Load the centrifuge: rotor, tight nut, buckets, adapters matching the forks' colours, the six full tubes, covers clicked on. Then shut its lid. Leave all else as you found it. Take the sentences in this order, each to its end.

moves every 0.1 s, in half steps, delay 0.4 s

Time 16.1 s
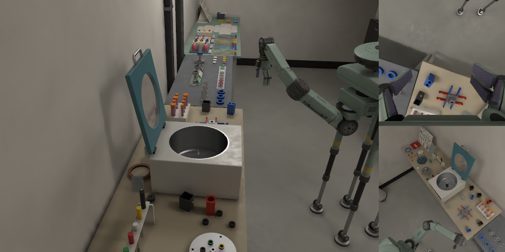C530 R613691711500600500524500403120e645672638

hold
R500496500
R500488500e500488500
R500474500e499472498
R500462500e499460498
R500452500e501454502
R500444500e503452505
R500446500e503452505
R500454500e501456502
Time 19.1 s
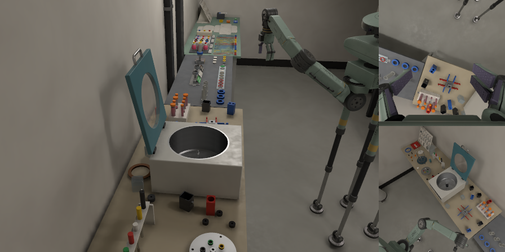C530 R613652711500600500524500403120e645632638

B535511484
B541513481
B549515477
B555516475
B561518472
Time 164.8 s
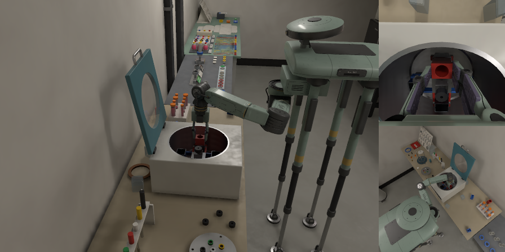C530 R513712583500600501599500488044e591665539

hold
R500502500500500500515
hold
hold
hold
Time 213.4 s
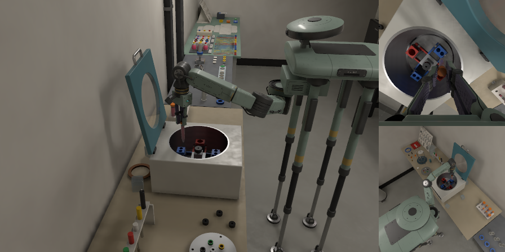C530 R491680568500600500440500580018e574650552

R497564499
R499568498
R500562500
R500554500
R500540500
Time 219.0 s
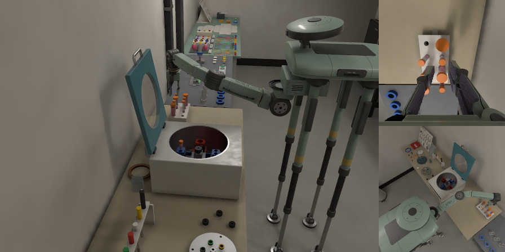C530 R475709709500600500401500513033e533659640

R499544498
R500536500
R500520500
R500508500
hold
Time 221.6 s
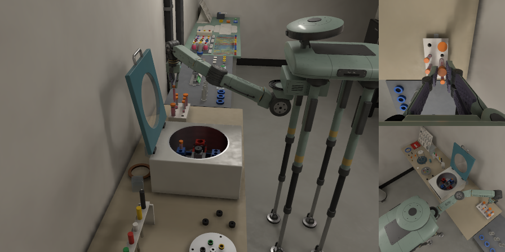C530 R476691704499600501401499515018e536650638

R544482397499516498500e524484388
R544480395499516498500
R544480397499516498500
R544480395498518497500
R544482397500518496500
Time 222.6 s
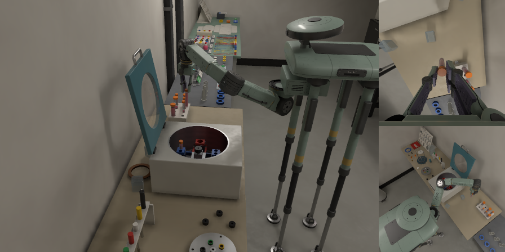C530 R498678651499600501409499543018e551640582

R542482398499516498500
R543480396499518498500
R544482397499518498500
R544486397499516498500
R544488395499516498500e581506452
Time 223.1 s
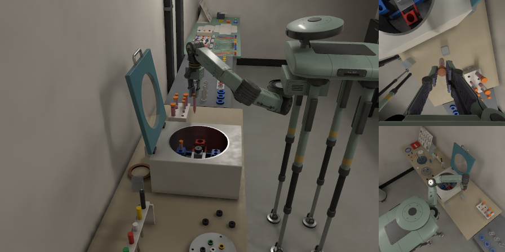C530 R509673624499600500417499555018e567643562

R543496396502516499500e584506457
R544504395500516500500e586510461
R544512395499516498500e586512465
R542516398499516498500e586508472
R541520401500516500500e585506479
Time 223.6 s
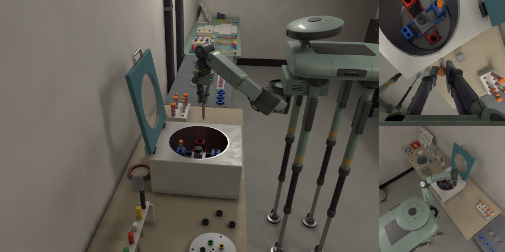C530 R520669597499600500426499567018e586646548

R539526405500516500500e583500488
R531532423499512498500e570500493
R522536447498508501500e546510491
R511530472
R504516491500502500500
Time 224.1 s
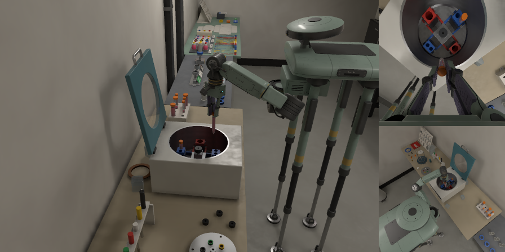C530 R531674570500600501437499577018e609648541

R500506500
hold
hold
hold
hold
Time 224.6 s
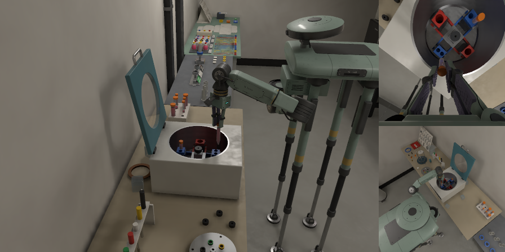C530 R534680563500600500440500580018e615650540

R493520497499500503500
R489540493
R490554492499500503500
R494556494
R498564497
R500568500
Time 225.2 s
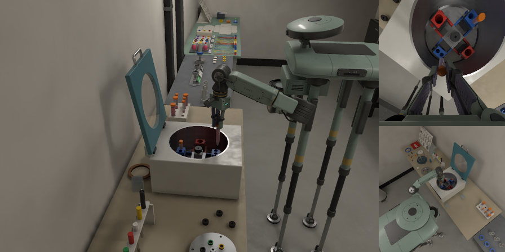C530 R532684563499600500440499580018e615653539

R499564503
R500552500
R500538500
R500528500
R500516500
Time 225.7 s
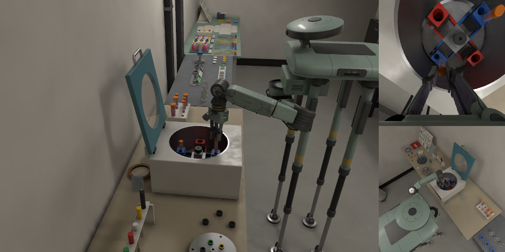C530 R532700562498600500440499580018e617661536

hold
hold
hold
R500502500500500500515
hold
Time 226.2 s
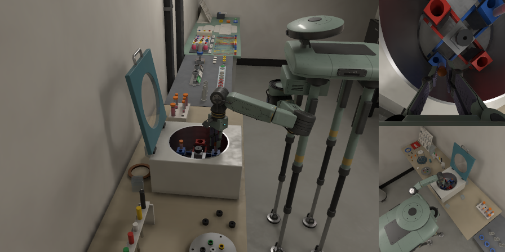C530 R532706562498600500440499580018e617664535

hold
hold
hold
hold
hold
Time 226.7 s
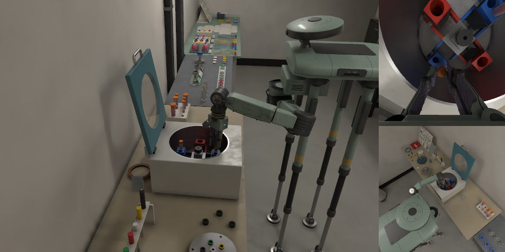C530 R531707562498600500440499580030e617664535

hold
R497478507
R491456520
R478450548
R465460579500500500514
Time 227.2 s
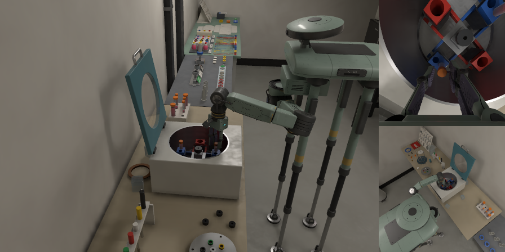C530 R532707562498600500440499580033e617664535

R457470596
R455478601
R455484601
R455490601
R455496601
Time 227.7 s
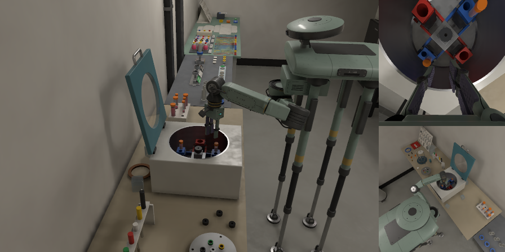C530 R525696577498600500440499580039e606655539

R455500601502498499500
R454504602
R454510602500500500500e412498548
R455512601e405524547
R454512602e406528553
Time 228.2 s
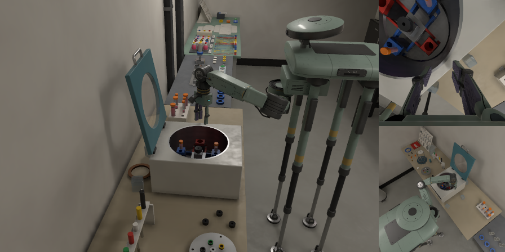C530 R514694603499600500439499580047e584648548

R454512602
R455510601
R455510601
R454512599
R454512602
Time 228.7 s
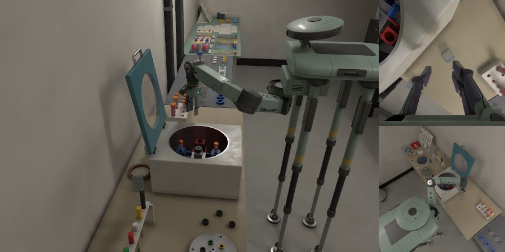C530 R502697630499600499439500580047e561650563

R455510601502500499500
R455510601
R454512602
R454512602
R454512599
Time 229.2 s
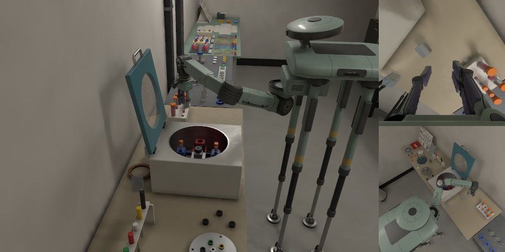C530 R490699657500600500439500580047e544650585

R453514600501498502500
R454518595
R463528575
R476534554
R485528525
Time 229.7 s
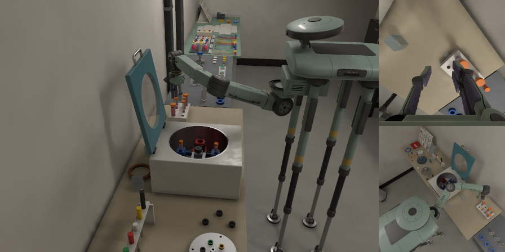C530 R479703684501600500439501579047e534654614

R492516507
hold
hold
R500500500
hold
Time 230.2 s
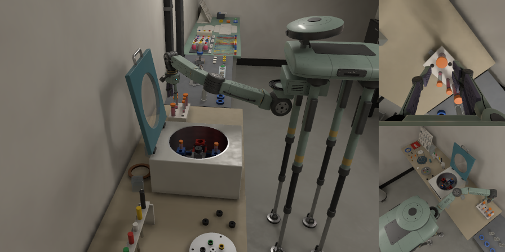C530 R473709696500600500439500579047e532659629

hold
R502514499
R502530499
R500544500
R500548500
R500544500
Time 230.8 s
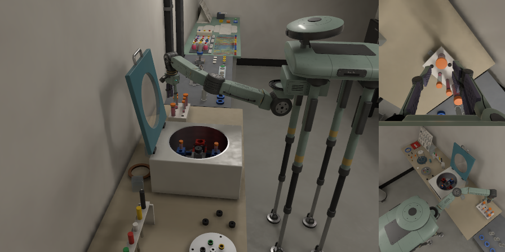C530 R473710696500600500439500579047e531659628

R500534500
R500522500
hold
hold
R500498500500500500473
